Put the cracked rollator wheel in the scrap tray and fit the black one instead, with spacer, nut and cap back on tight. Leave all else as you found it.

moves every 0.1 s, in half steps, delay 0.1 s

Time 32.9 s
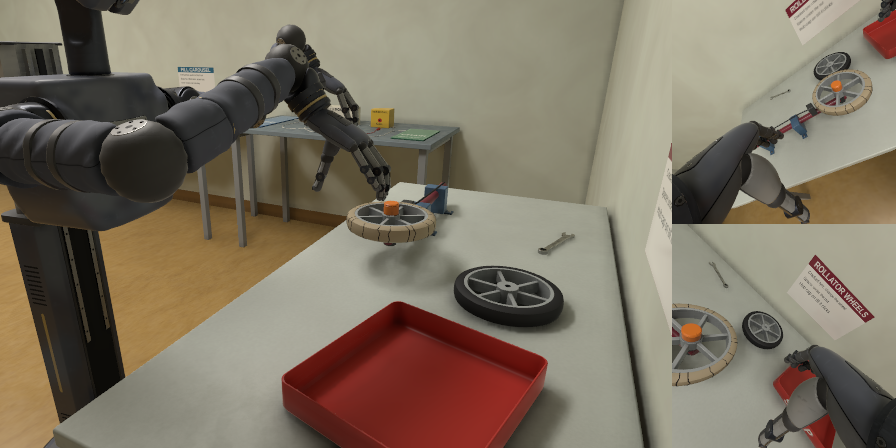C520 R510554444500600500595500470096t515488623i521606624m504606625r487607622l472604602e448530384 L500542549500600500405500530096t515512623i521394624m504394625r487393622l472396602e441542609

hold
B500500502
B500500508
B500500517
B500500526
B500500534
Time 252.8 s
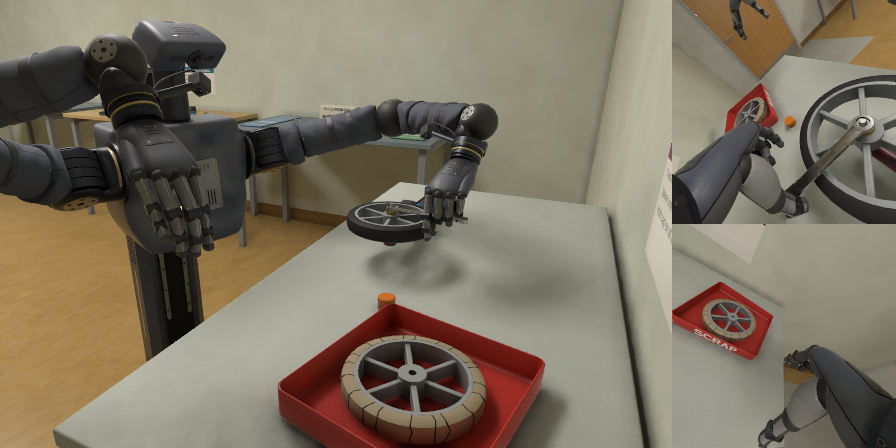C520 R455552387500600499566500425096t515488623i521606624m504606625r487607622l472604602e361526396 L554580464500600500563501577055t518504624i515410625m506457574r490460566l479461559e540539550

L489498483500500500500t493469499
L491498486500496500500t493468499
L494498490502490498500t493469499
L500498494502486498500
R498504494 L504498500500482500500t495470499
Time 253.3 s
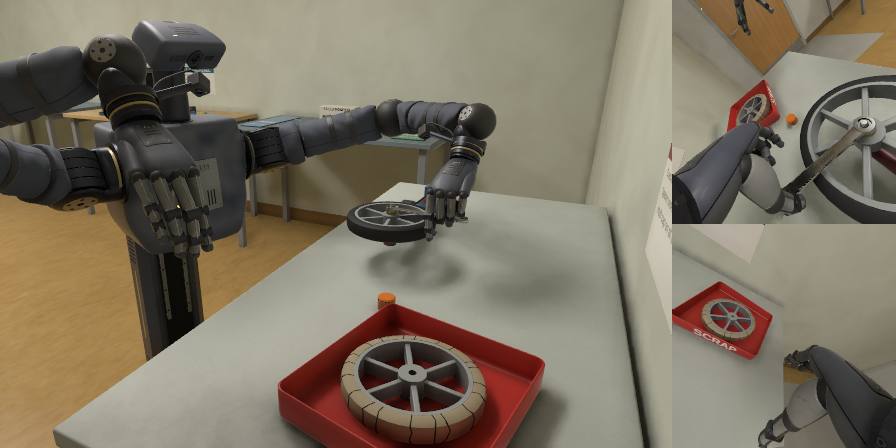C520 R455552387500600500566500425096t515488623i521606624m504606625r487607622l472604602e360526396 L555581464500600500558500581050t515499624i515410625m506457574r490460566l479461559e540539552

L508498504500480500500
L510498506500480500500
L510498508502480500500t498482498
R500500498 L511498517502482500500t498488499
L515496523500484498500t499495500
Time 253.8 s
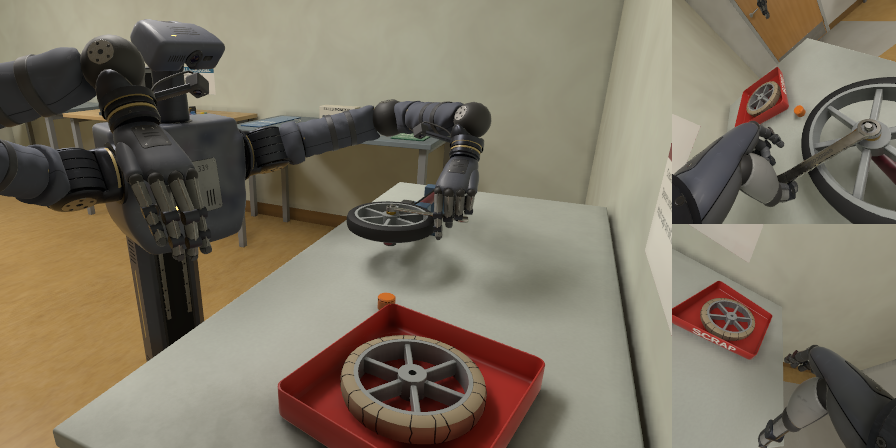C520 R455552386500600500566500425096t515488623i521606624m504606625r487607622l472604602e360526396 L558581468499600500542501591031t512479624i515410625m506457574r490460566l479461559e540540559

L517494531500488498500t500502500
L514492535502492500500t502508501e493496526
L509482526t503516501
L505474514500498500500t503516500
L504476506t502513500
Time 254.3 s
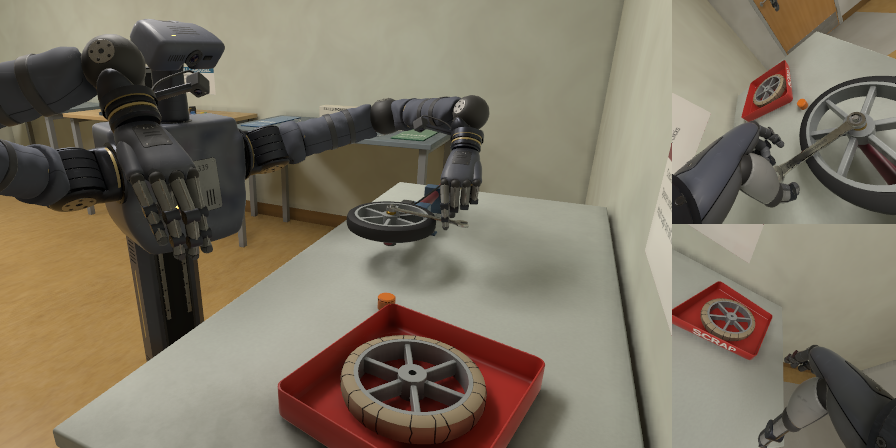C520 R455552386500600500566500425096t515488623i521606624m504606625r487607622l472604602e361525396 L562577475500600500535500594039t513487625i515410625m506457574r490460566l479461559e538540565

L500482502t501506498i499503496
R498500500 L490490502t501496493i500512482
L478498507498500500500t501490485i501511483
L459500514496500502500t501490484i502509488
L445500519496500502500t501491489i501502497
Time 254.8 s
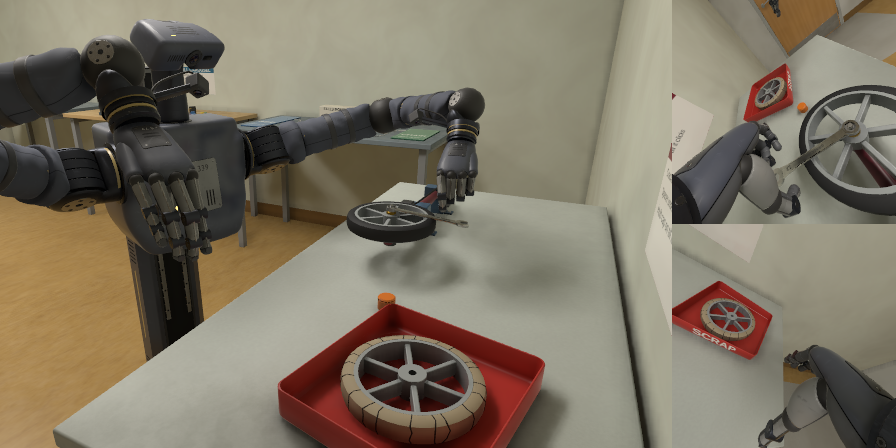C520 R455552386500600500566500425096t515488623i521606624m504606625r487607622l472604602e360526395 L557574477499600498534502594030t516485611i516423608m506457574r490460566l479461559e537540570

L439500521496500502500t500497495i500504499
R500500500 L441500521496500502500t500498498i500503500
L455500516t500499499i500502499
L472500509498500502500t500492498i501506498m500500498r500500498l500500499
L488500503t500499500i500501500m499500500r500501500l500501500
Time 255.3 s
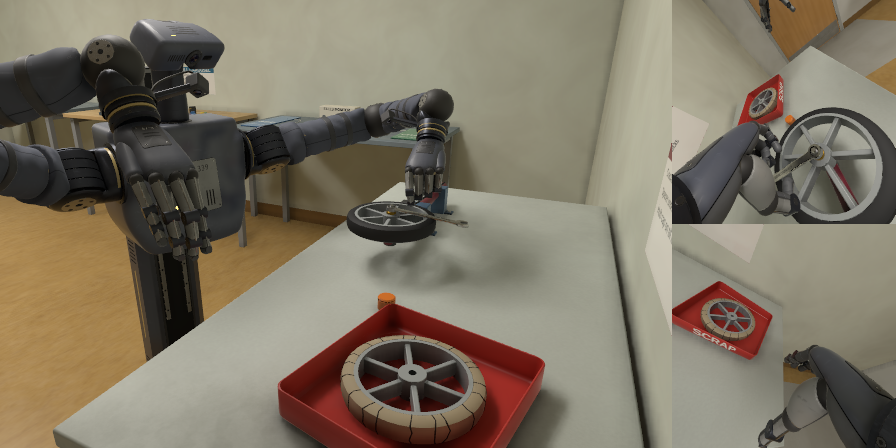C520 R455552386500600500566500425096t515488623i521606624m504606625r487607622l472604602e361526395 L544574482499600495534505594024t516481606i517427607m506457574r490460566l479461559e534544579

Lt500495499i501506499m500500499r500500499l500500499
L500500500t500502501i499497501m500500501r500500501l500500501
Lt501499501i500500501
Li500501500
L498500502i500501500
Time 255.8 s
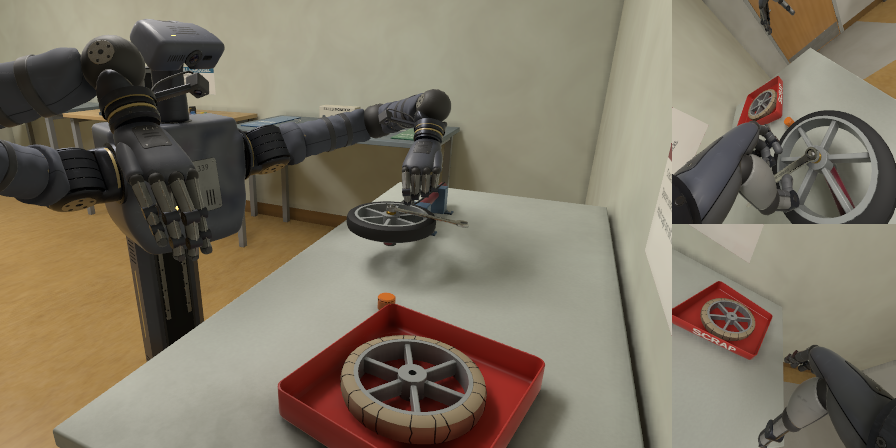C520 R455552386500600500566500425096t515488623i521606624m504606625r487607622l472604602e361526395 L543574482498600495534505594019t517477606i517430607m506457574r490460566l478461560e534545579

L492502504
L482506507i500499501
L469510511
L461514514
L465516512
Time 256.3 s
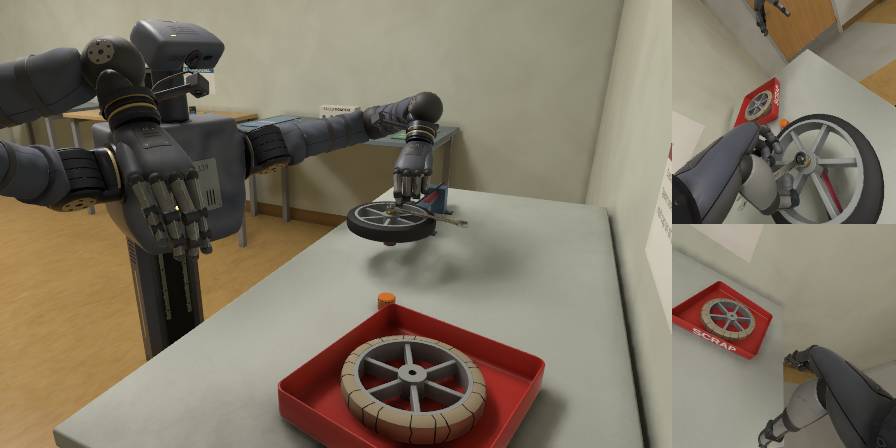C520 R455552386500600500566500425096t515488623i521606624m504606625r487607622l472604602e361526395 L538576484498600495534505594018t517476607i517430608m506457574r490460566l478461560e533546582

L476518509
L490516504
L496510500
L500504500
hold
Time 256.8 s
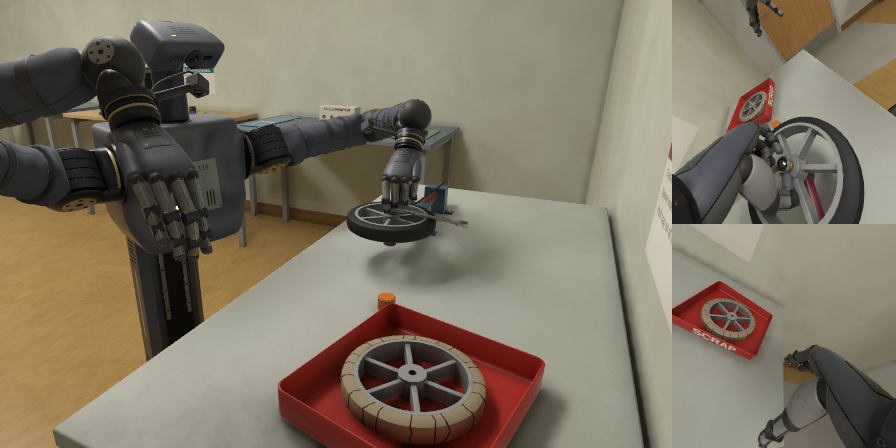C520 R455552386500600500566500425096t515488623i521606624m504606625r487607622l472604602e361526395 L534580485498600495534505594018t517476607i517430608m506457574r490460566l478461560e532549585

hold
Lt500496500i500504500
Lt500495500i500505500
Li500505500
Lt500497500i501505500
Li501505500
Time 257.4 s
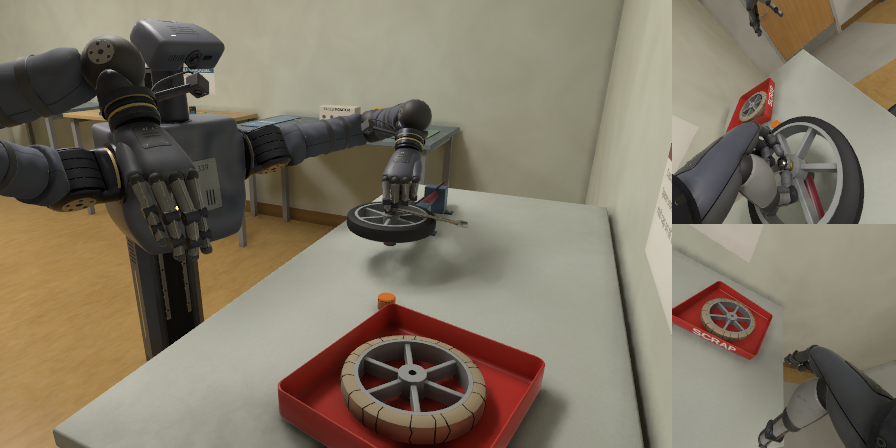C520 R455552386500600500566500425096t515488623i521606624m504606625r487607622l472604602e361526395 L534580485498600495534505594011t517472607i517435608m506457574r490460566l478461560e532549585

Lt500498500i501505500
Lt500497500i500505500
Lt500497500i500500499
Lt501493496i501508495m500500499r500500499l501500499
Lt502485491i503516490m500500497r500500497l501500497
Lt503479487i505521486
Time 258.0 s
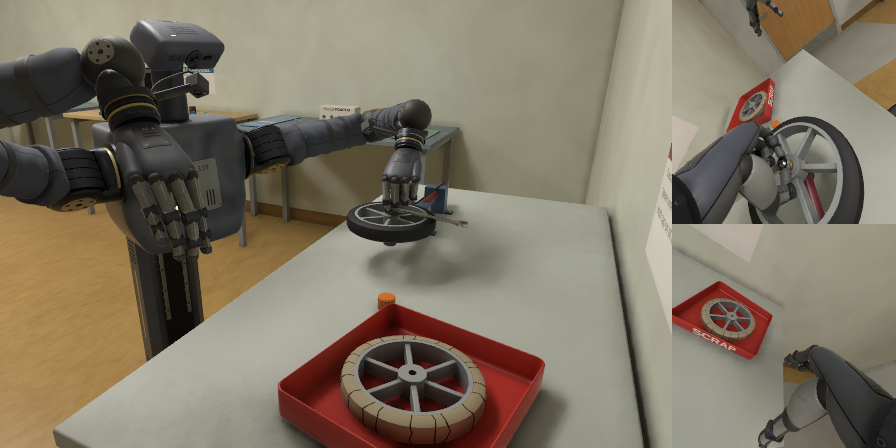C520 R455552386500600500566500425096t515488623i521606624m504606625r487607622l472604602e360526396 L534580485498600495534505594006t517469606i518439608m506457573r490460565l479461559e532549585

Lt502480489m500500497r500500497l501500497
Lt502479489i502522486m500500497r500500497l501500497
Lt503480490m500500497
Li505523484m500500497r500500497l500500498
hold
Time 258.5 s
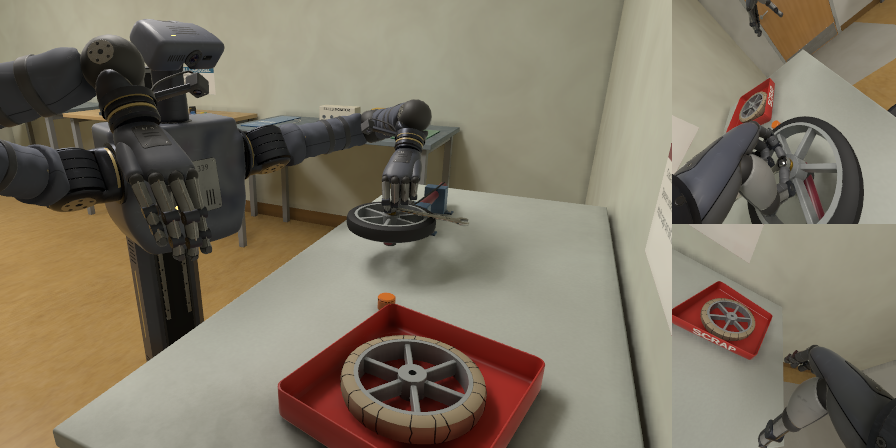C520 R455552386500600500566500425096t515488623i521606624m504606625r487607622l472604602e361526395 L534580485498600495534505594004t517467605i519440609m506456569r490460561l479461555e531549585

L500496500t503480489m500500497r500499497l500499498
L500492500
L500484500m500500497l500499498
L500474500e500488496
L500462500m500499498r499499499l500499499e500482496
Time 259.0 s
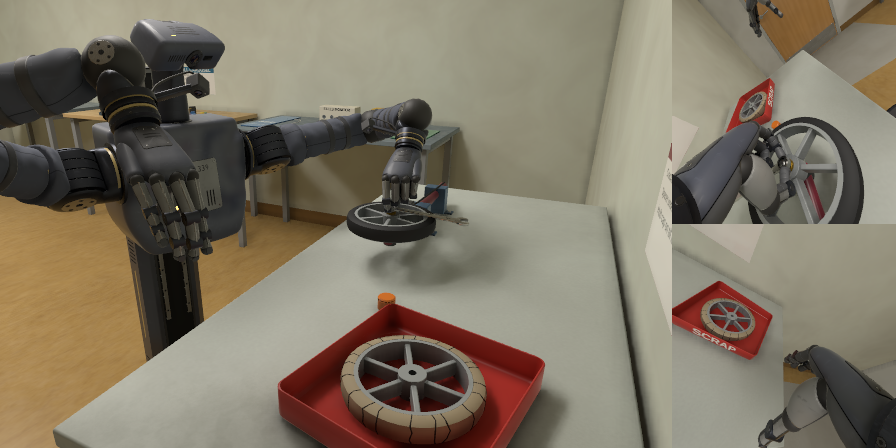C520 R455553386500600500566500425096t515488623i521606624m504606625r487607622l472604602e360526396 L534579485498600495534505594004t517467606i518440609m506456565r490459558l479460552e532549585

L500456500e502482490
L502442500500498500500e502482490
L510436502500494500500m500499500r500498499e500478492
L532448506500488500500
L556470511500480500500
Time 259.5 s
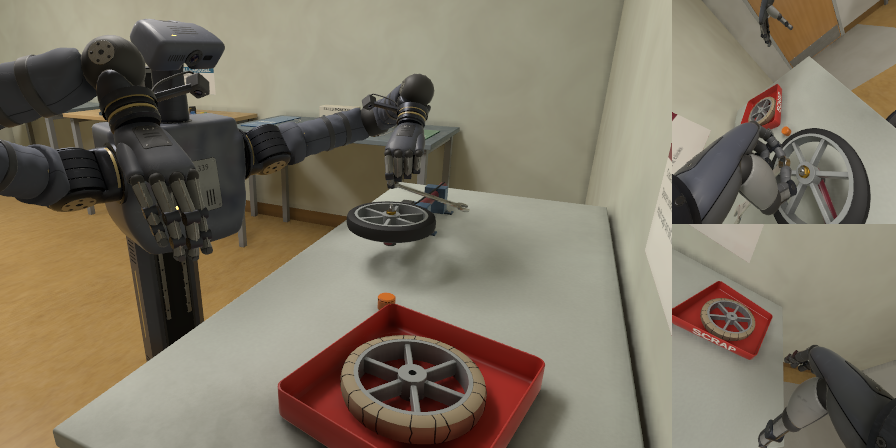C520 R455553386500600500566500425096t515488623i521606624m504606625r487607622l472604602e360526395 L535565485498600495532506595004t519467606i518440609m506455563r490458556l478459551e532543583

L579494514500472498500
L595512517500468498500
L599520517500466500500
L601522517500466500500
L601522517500466498500
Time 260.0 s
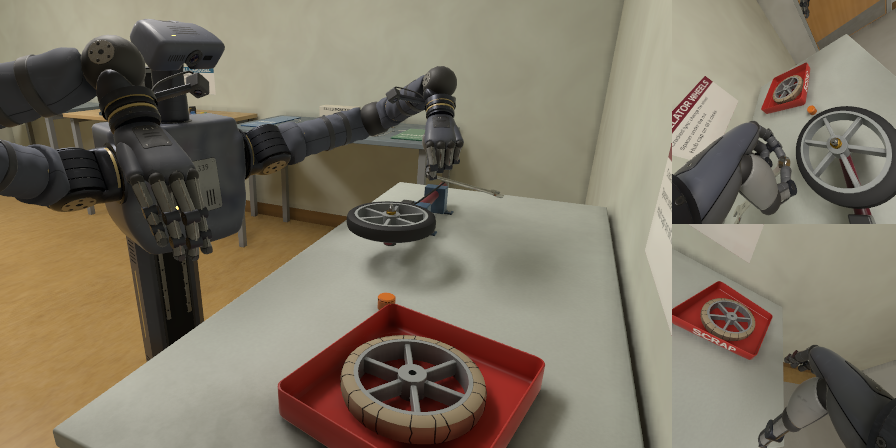C520 R455552386500600500566500425096t515488623i521606624m504606625r487607622l472604602e360526395 L557564489499600495507506600005t519467606i518440609m506455563r490457556l478459551e532544583

L599522517500466498500
L601520517500466498500e505490486
L601520517500466498500
L599518515500466498500t500481489i505523482
L601522515502466498500
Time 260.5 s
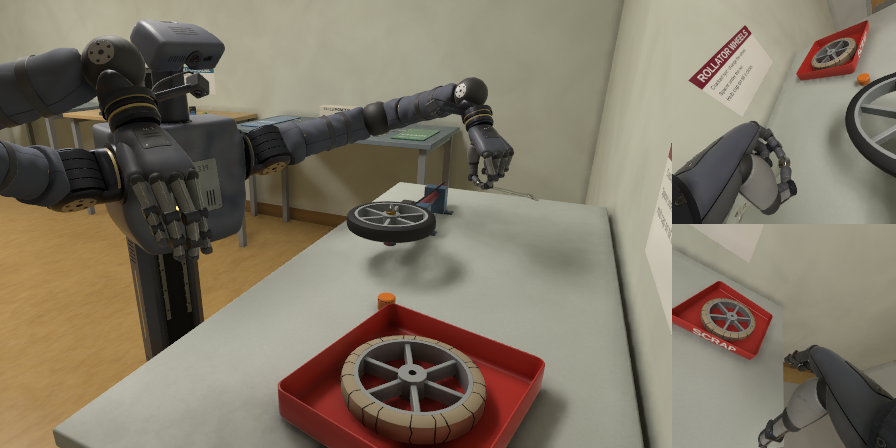C520 R455552386500600500566500425096t515488623i521606624m504606625r487607622l472604602e361526396 L588570494501600494471506596005t519467606i518440609m506455563r490457556l478459551e534543578

L601522515500466498500
L601522515500466498500
L599520517500466498500e519490445
L595522515500468498500e517490437
L578534510500472498500
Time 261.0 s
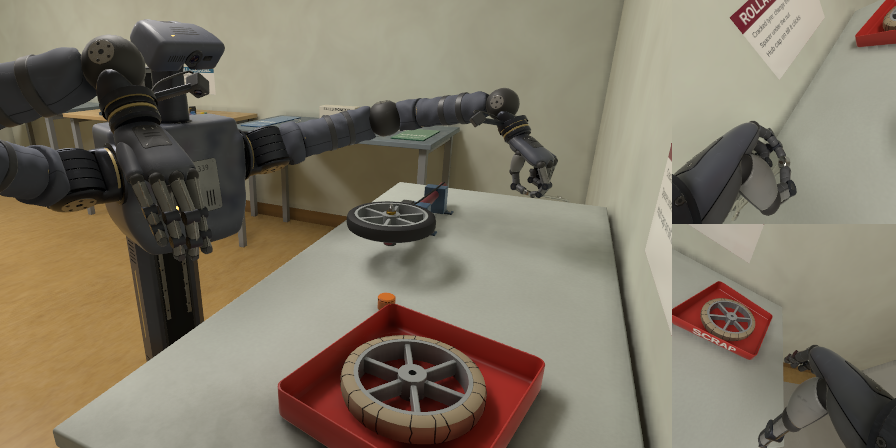C520 R455552386500600500566500425096t515488623i521606624m504606625r487607622l472604602e360526396 L614576498502600495445505583004t518467605i519440609m506455563r490457556l478459551e538541567

L558548505502480498500
L530562499502488496500
L508572494t501481491
L494572492
L488568489
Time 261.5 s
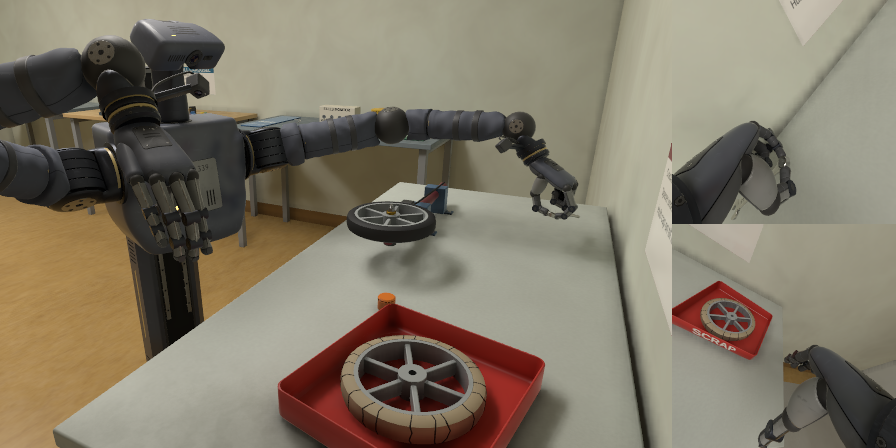C520 R455553386500600500566500425096t515488623i521606624m504606625r487607622l472604602e360526395 L627590499503600497432505573004t518467605i519440609m506455563r490457556l478459551e541545558

L488562489e502516508
L488552489500500500500e500510504
L492540494
L494530496
L496520498
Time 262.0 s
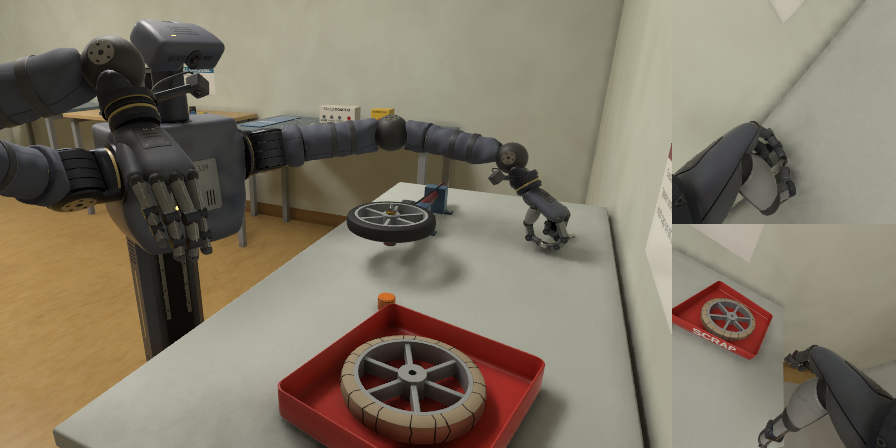C520 R455553386500600500566500425096t515488623i521606624m504606625r487607622l472604602e360526396 L624606497504600497432505573005t517467606i519440609m506455563r490457556l478459551e541550560

L498512500
L500504500
hold
hold
Lt501490496i502513492
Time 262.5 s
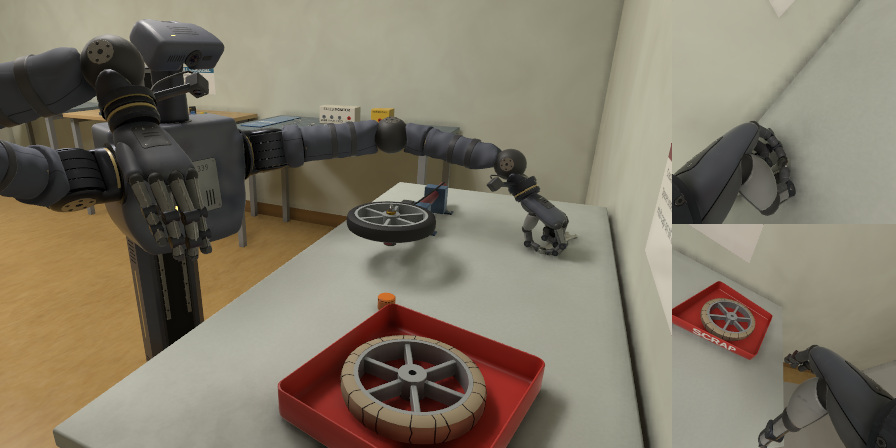C520 R455552386500600500566500425096t515488623i521606624m504606625r487607622l472604602e361526396 L624609496504600496432505573005t517467606i519440609m506455563r490457556l478459551e541551560

Lt501500500i500501500
Lt500501500i500499500
Lt500503500i500497500
Lt500504500i500496500
L500502500t499507501i499491500m500501503r500501502l500501502
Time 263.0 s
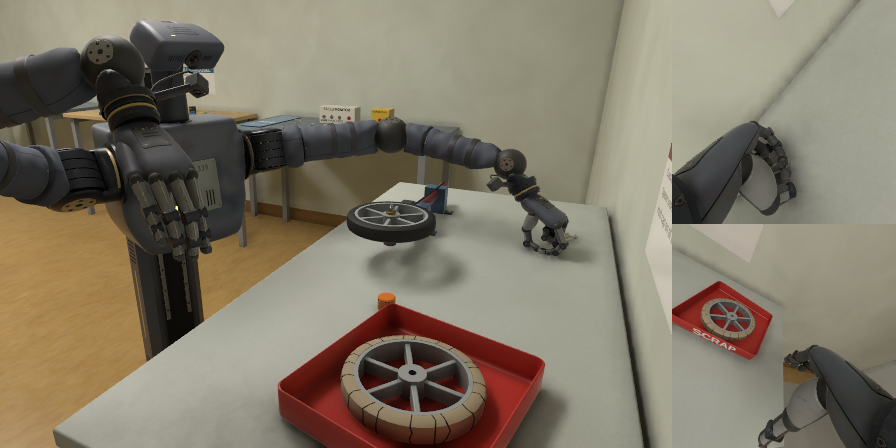C520 R455552386500600500566500425096t515488623i521606624m504606625r487607622l472604602e361526396 L624609496504600496432505573009t517470606i519438609m506455563r490457556l478459551e541551560

Lt499508501i498491499m500501506r500500504l501503503
Lt499508501m500500506r500501504l500502505
Lt500506500i499499499m500500506r500503504
Li500502500m500501505r500502504l501501503
Lm500501504r500501505l501500502
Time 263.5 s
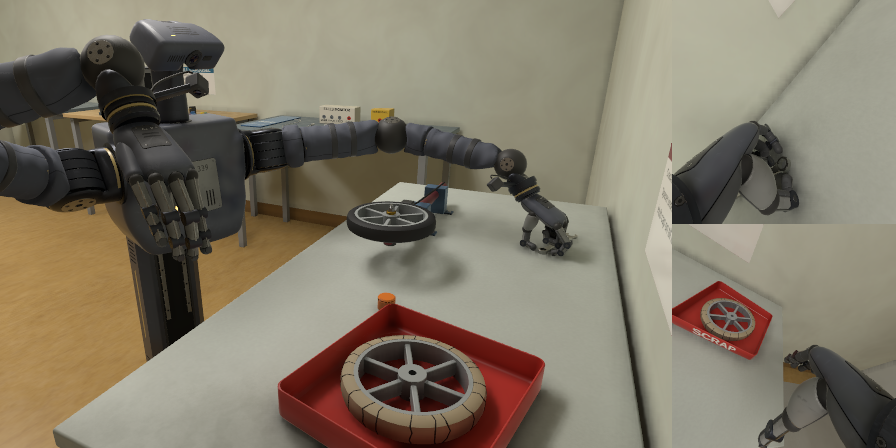C520 R455552386500600500566500425096t515488623i521606624m504606625r487607622l472604602e360526396 L623609496504600497432505573021t516478606i517429608m506455570r490459561l478461556e541551560

Li500502500l501500502
Lt501501501
Lt501500501m500500501l500500501
Ll500500501
Lt501499501
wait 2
L500498498
L500488498t500499500
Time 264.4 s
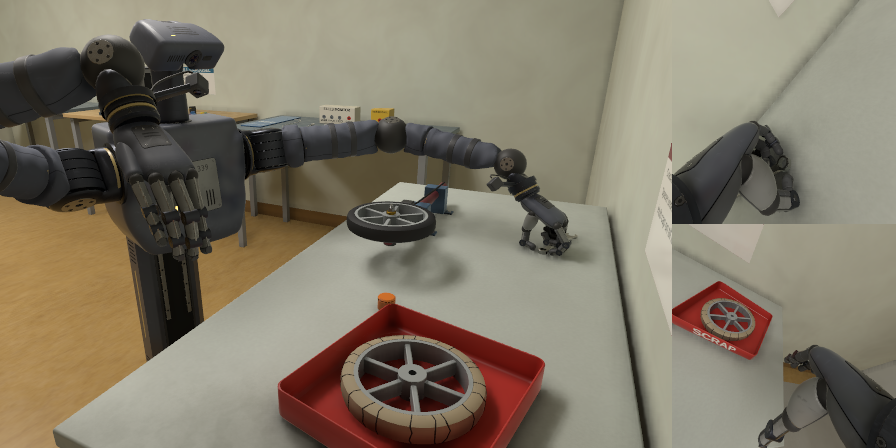C520 R455552386500600500566500425096t515488623i521606624m504606625r487607622l472604602e361526396 L623609496504600497432505573018t517477606i517431608m506457574r490460566l479462559e541551560

L500472500
L500452500t500498500
L500446500t500498500
L500456500
L500474500
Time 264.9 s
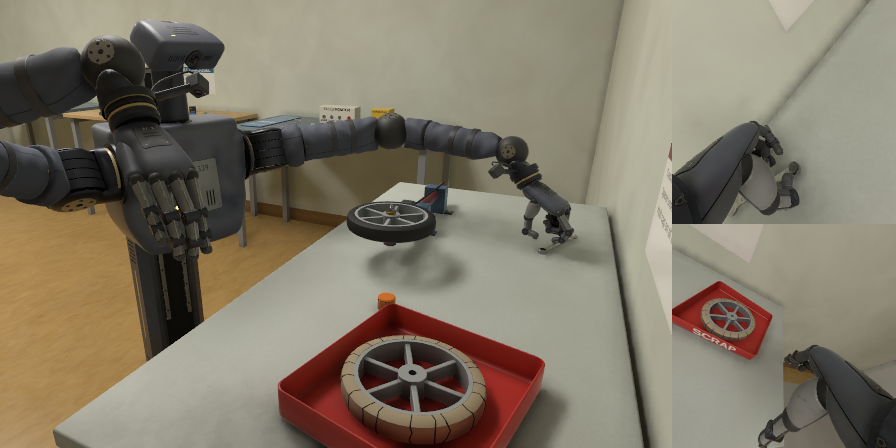C520 R455552386500600500566500425096t515488623i521606624m504606625r487607622l472604602e361526396 L623600496504600497432505573017t517476607i517431608m506457574r490460566l479462559e541548560

L500490500
hold
hold
hold
Lt500502504i500496506m500500504
Lt500511513i500485515m499495522
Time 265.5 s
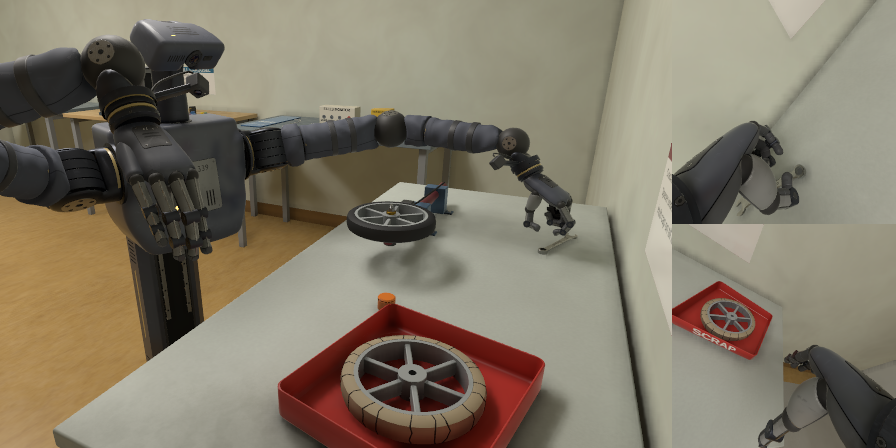C520 R455552386500600500566500425096t515488623i521606624m504606625r487607622l472604602e361526396 L623597496504600496432505573016t517475607i517431608m506457574r490460566l479462559e541547560

Lt502525517i502472516m498478541
Lt501532511i506473509m499446543
Lt498524504i506481502m500448527
Lt497512499i505491499m502461508
Lt497505499m502483500
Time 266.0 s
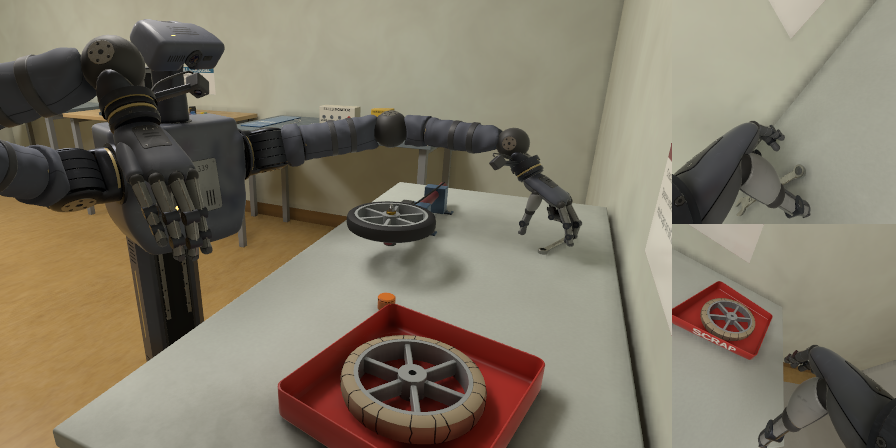C520 R455552386500600500566500425096t515488623i521606624m504606625r487607622l472604602e361526396 L623597496504600497432505573094t517509624i522396625m505405626r490460566l479462559e541547560

hold
hold
L486496491t500494501i500507501m500504500
L469490481t500488501i500516501m500512500e493482518
L445482467t500487501i500515501m500512500
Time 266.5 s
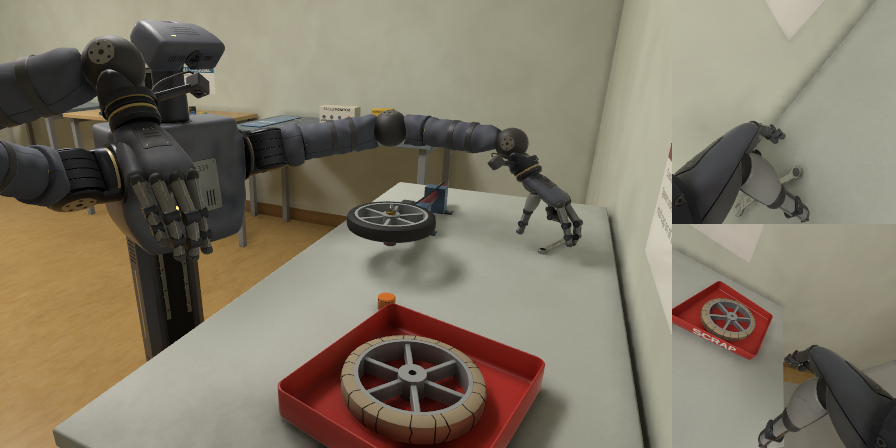C520 R455552386500600500566500425096t515488623i521606624m504606625r487607622l472604602e361526396 L621596495504600496432505573095t515508624i524399625m506397625r490460566l479462559e540547561

L426476454500500502500t500488500i500512500m500512500
L414474446t500488500i500512500m500512500
L411472444502502502500t500488500i500504500m500512500
L409472444t500494500i500505500m500505500
L409472444t500496500m500505500
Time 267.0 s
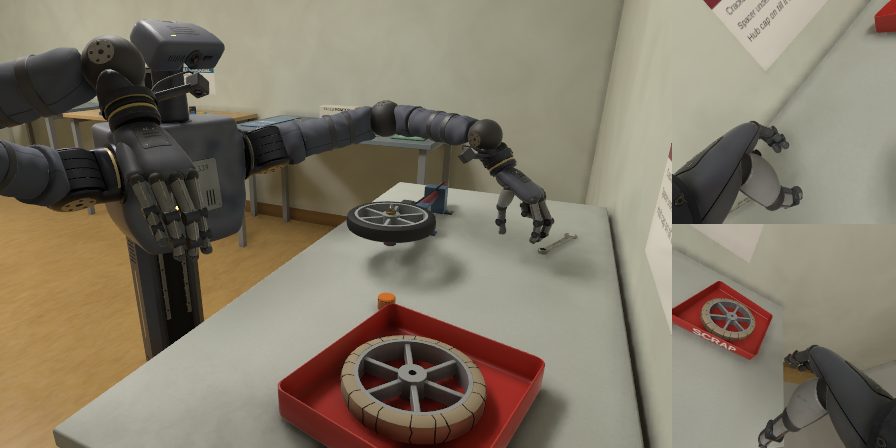C520 R455552386500600500566500425096t515488623i521606624m504606625r487607622l472604602e361526396 L600590482503600497432504574056t515488624i524418626m506417625r490460566l479462559e538541567

L409472442t500497500i500503500m500502500l500499500
L409472442502500502500t501485498i499508499m500508498r500500498l500499498
L409474444t500497500i500502500m500502500r500500501l500499500
L411472444t500503500i500499500r500500501l500500501
L411472444500502502500e498464462
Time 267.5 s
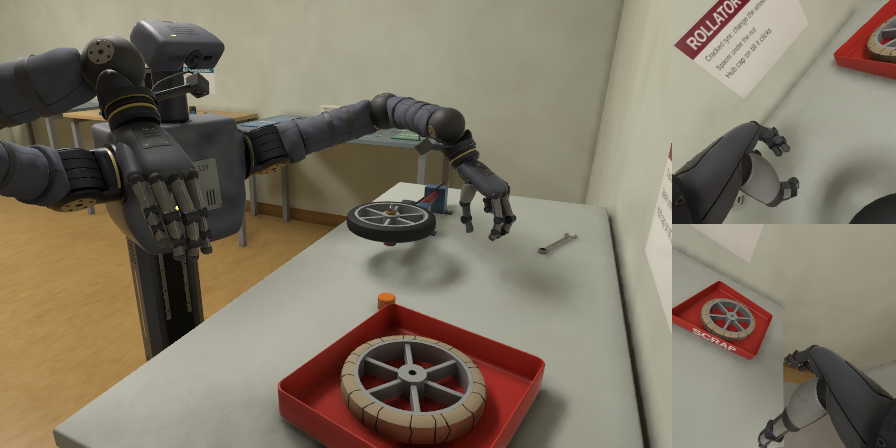C520 R455552386500600500566500425096t515488623i521606624m504606625r487607622l472604602e361526396 L574582466503600498432503574042t515480624i523424625m506422625r490460566l478461559e537536564

L409476442502502504500i500498500m500499500
L409484442
L409496442
L412516446e495474442
L416536448e495478438
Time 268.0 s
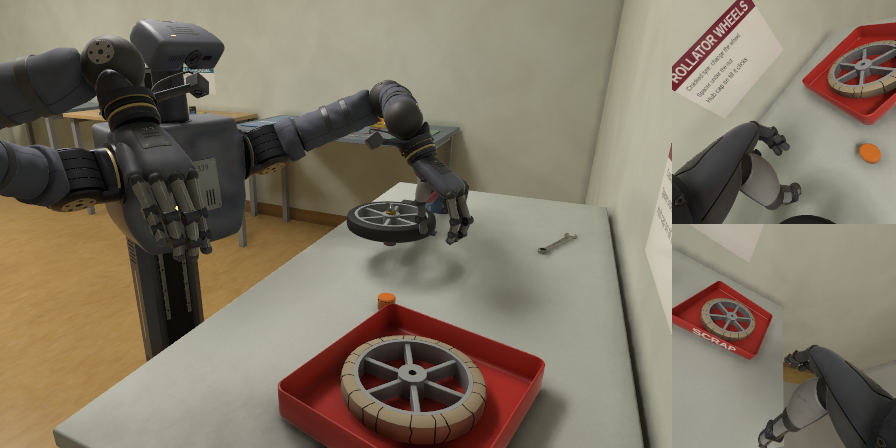C520 R455552386500600500566500425096t515488623i521606624m504606625r487607622l472604602e361526396 L549578450501600499433502574050t515486624i524421625m506421625r490460566l478461560e537528552

L424550452502502502500e497490438
L434556459
L453546472
L475530485
L488516493
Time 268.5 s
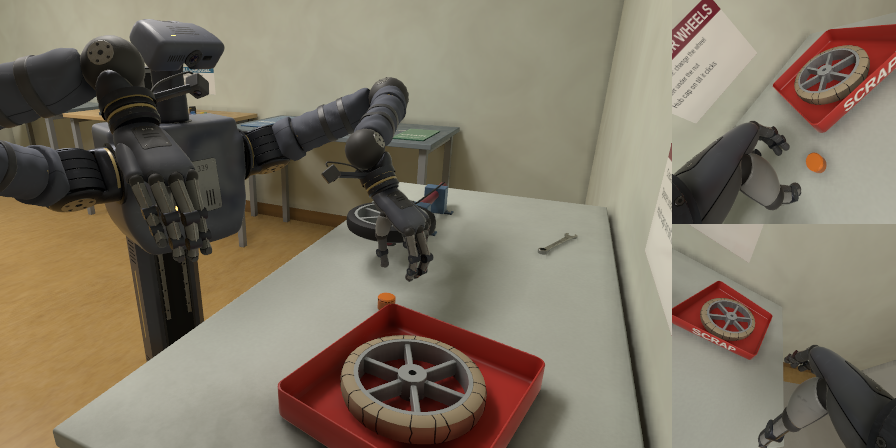C520 R455553386500600500566500425096t515488623i521606624m504606625r487607622l472604602e361526395 L531591439500600500433500575050t515486624i524421625m506421625r490460566l478461560e536526535

hold
hold
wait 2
L496504496
L492510492
L487516483
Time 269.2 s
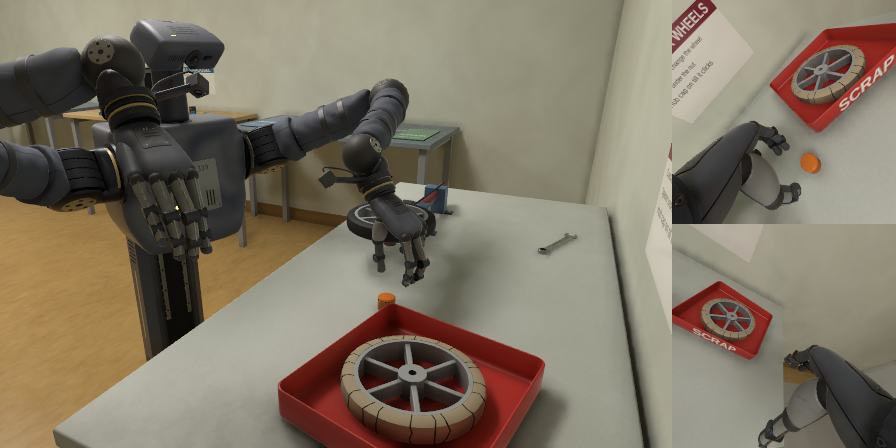C520 R455552386500600500566500425096t515488623i521606624m504606625r487607622l472604602e361526395 L530592439500600500433500575050t515486624i524421625m506421625r490460566l478461560e536526534

L481520479
L483518483
L489512487
L496506494
hold
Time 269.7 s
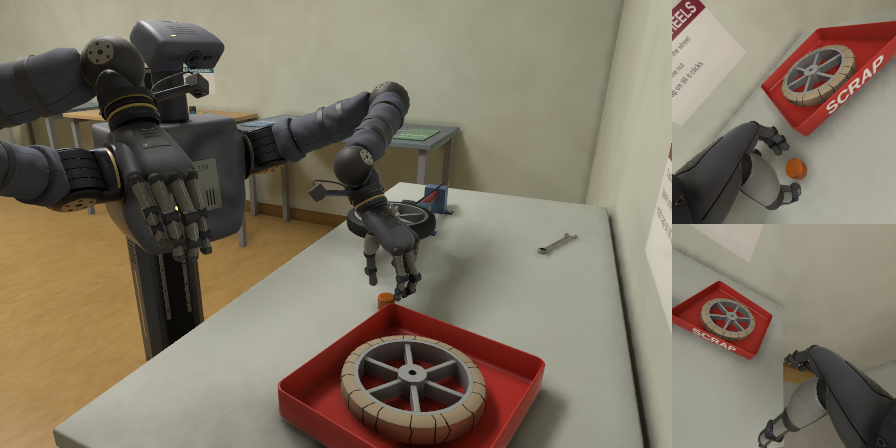C520 R455552386500600500566500425096t515488623i521606624m504606625r487607622l472604602e361526395 L526597434500600500433500575050t515486624i524421625m506421625r490460566l478461560e535527528

hold
Lt500498500i500501500
Lt500499500m500501500
hold
L500504500
L500510500
L500520500e500502494
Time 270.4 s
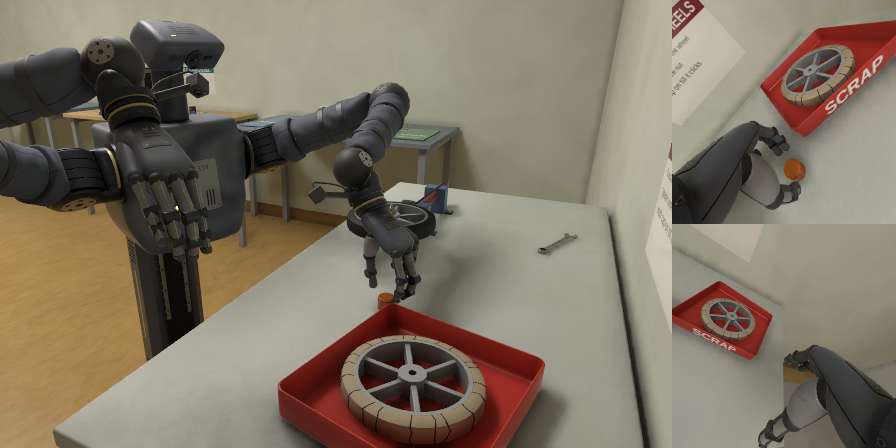C520 R455552386500600500566500425096t515488623i521606624m504606625r487607622l472604602e361526395 L526598434500600500433500575048t515485624i524422625m506422625r490460566l478461560e535528527

L500526500
L498522502
L498514502
L500506500
hold
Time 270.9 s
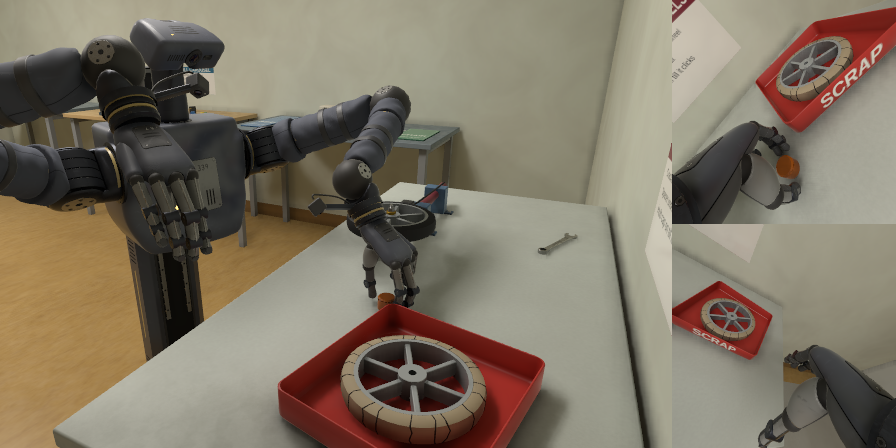C520 R455553386500600500566500425096t515488623i521606624m504606625r487607622l472604602e360525395 L526603434500600500433500575048t515485624i524422625m506422625r490460566l478461560e536529526

hold
Lt500496500i500504500m500504500
Lt500495500i500505500m500505500
Li500505500m500505500
Lt500496500i500505500m500505500
Lt500497500i500505500m500505500
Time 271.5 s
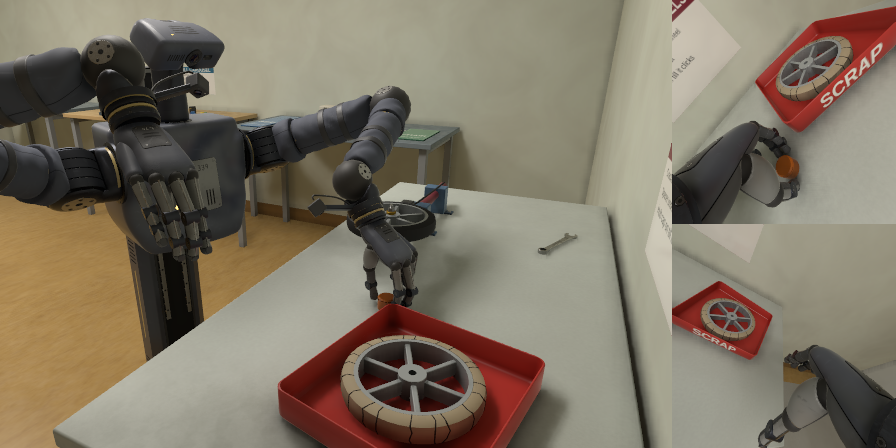C520 R455552386500600500566500425096t515488623i521606624m504606625r487607622l472604602e360525395 L526603434500600500433500575038t515480624i524427625m506427625r490460566l478461560e536530526

Lt500496500i500505500m500505500
Lt500496500i500505500m500505500
Lt500496500i500505500m500505500
Lt499501500i500505500m500501500
Li500505500m500499500
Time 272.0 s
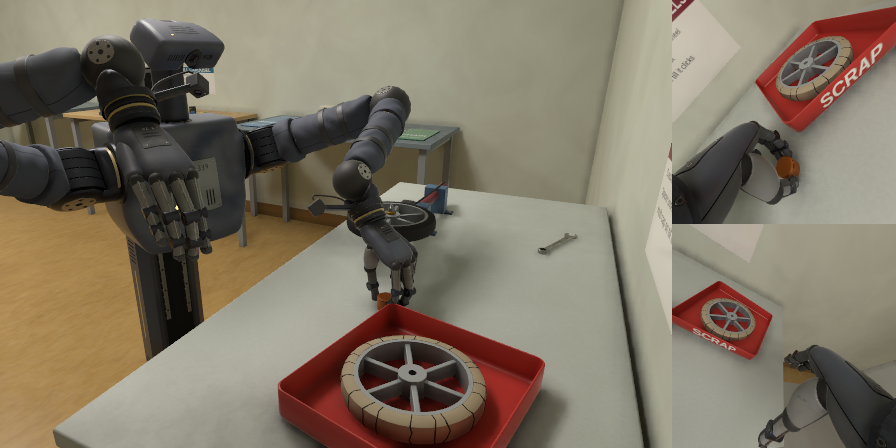C520 R455552386500600500566500425096t515488623i521606624m504606625r487607622l472604602e360525395 L526603434500600500433500575027t516476625i524435625m506433626r490460566l478461560e536530526

Lt500492499i500503499m500504499
Lt502476494i499508497m499511496r500500497l501500498
Lt503473492i498509496m499512495
Lt503472491i498512496m500513495r500500497l501499497
Lt503472490i498514495m500515494r500500497
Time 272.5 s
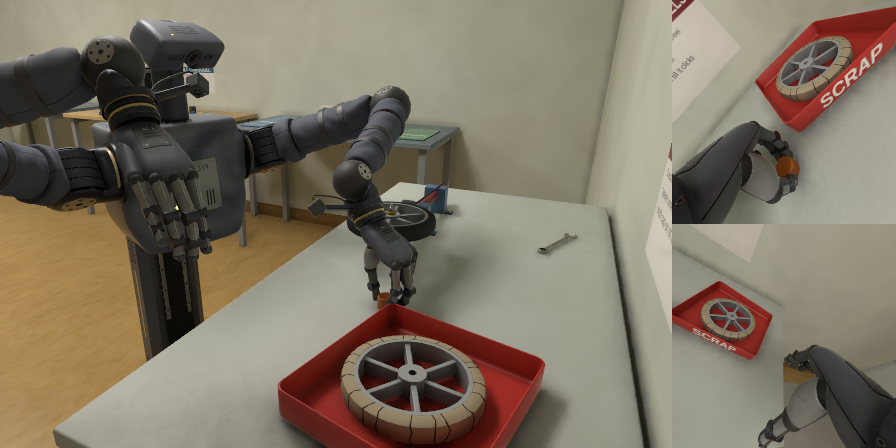C520 R455552386500600500566500425096t515488623i521606624m504606625r487607622l472604602e360525395 L526603434500600500433500575023t515474624i524436625m506434625r490460564l479461558e536530526

Lr500500497l501500498
Lr500500497l500500498
L500498500r500500497l500500498
L500490500
L502478502500502500500r500499497l500499498
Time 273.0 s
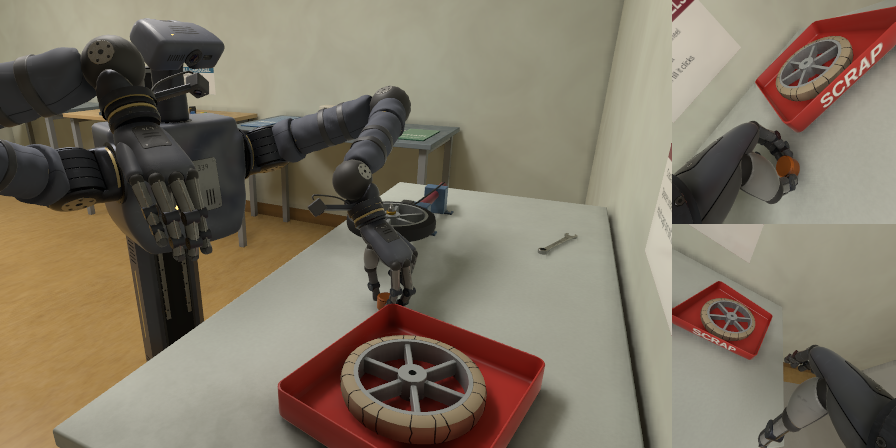C520 R455552386500600500566500425096t515488623i521606624m504606625r487607622l472604602e360525395 L526603434500600500433500575023t516473624i524437625m506434625r490460560l479460554e536529526

L503456512500506500500
L505434522500512500500
L508418538500518500500r499499499l500499498e497472566
L514410551500520500500e496476582
L515410559500522500500t503471489i497515495m499516493r500499499e498490588
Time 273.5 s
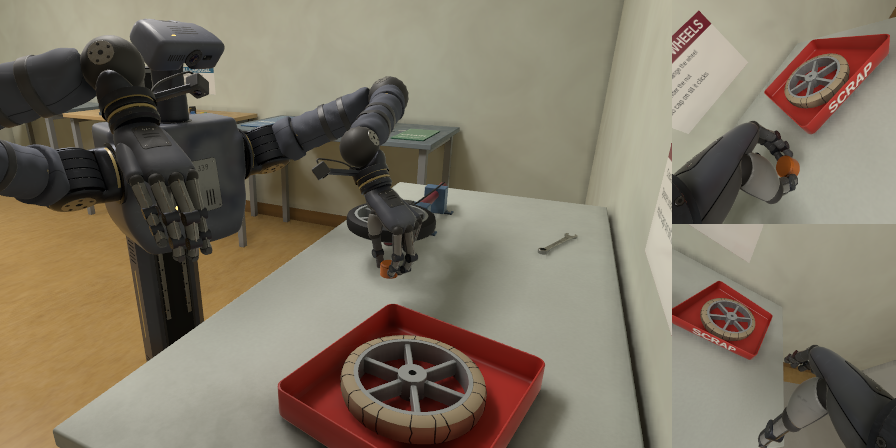C520 R455553386500600500566500425096t515488623i521606624m504606625r487607622l472604602e360526395 L528586441500600500442500581023t516473624i524437625m506434625r490459557l478458552e535525536

L517420565500524500500t503467486i497517494m499518492r500499499e498502588
L520440577502524500500t504463484i496519493m500519491e498514592
L522458589502524502500t504462483i496520492m500520491r500499499
L525474599500524502500
L527486603500522500500
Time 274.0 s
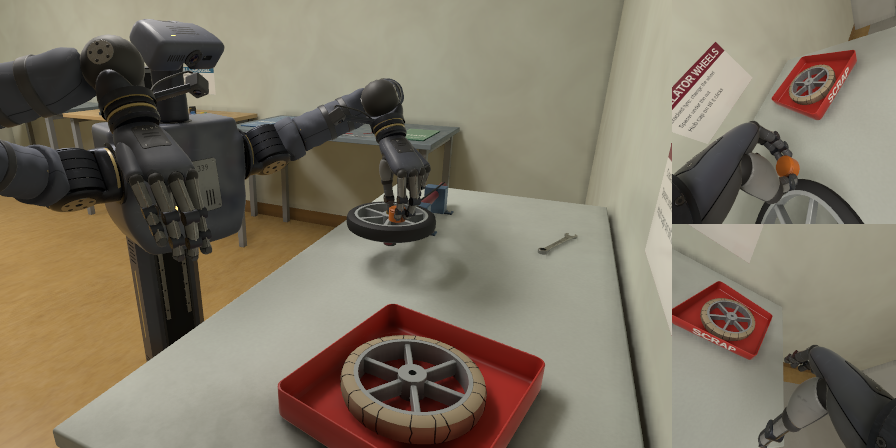C520 R455552386500600500566500425096t515488623i521606624m504606625r487607622l472604602e360526396 L533569462500600500461500592023t516473624i523436625m505434625r490457556l478458551e535527561

L527492601502522500500
L524492593502520500500
L517494569502516500500
L512496545502510500500
L507498520502504500500t503465485i499519493m501518492
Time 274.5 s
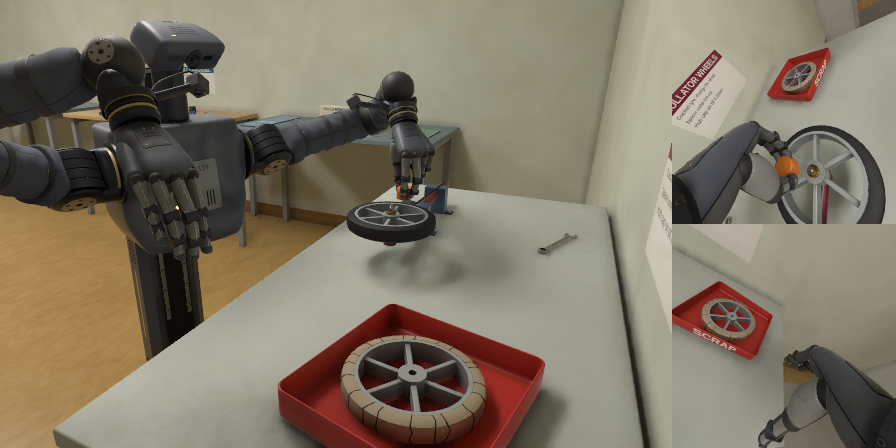C520 R455552386500600500566500425096t515488623i521606624m504606625r487607622l472604602e360526395 L540567486500600499478501598022t516473624i522436625m505435625r490457556l478458551e531543584

Lt501473490i499515495m501515494
Lm501514494
hold
hold
L494502500
